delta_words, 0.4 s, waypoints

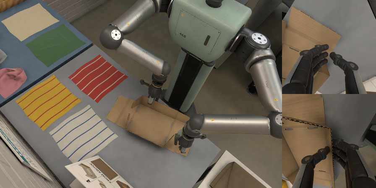R 156 1157 625, -9 98 -19, 42 21 88, 0, tips 0 -5 143, 23 10 146, 0 10 145, -23 10 145. L 299 1131 367, 0 100 0, 0 0 -100, 3, tips 0 11 145, 23 -10 147, 0 -10 147, -23 -9 147. Base. Camera 1202, 7 86 50, 100 -8 0

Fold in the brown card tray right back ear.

R down 1 near 1t500516491i500484492m500489495r500487494 L right 7 up 5 away 15 tipaway 1 ccw 3 tipright 1 open 1t500500500i500500500m500500501r500499500 B500500500
